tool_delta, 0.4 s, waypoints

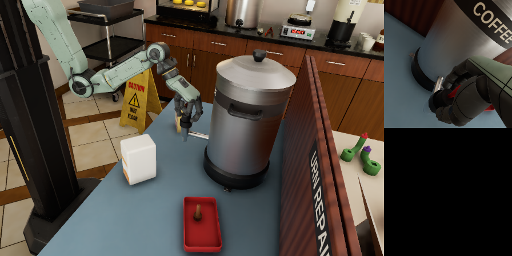R 18 534 873, -1 100 -1, 89 1 -45, 44, tips 19 24 149, 31 88 150, 8 87 150, -13 50 73. Camera 726, 4 56 83, 100 -7 0

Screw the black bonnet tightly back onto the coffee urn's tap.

R499500500499501431501t500500500i500500499m501500500r500498507
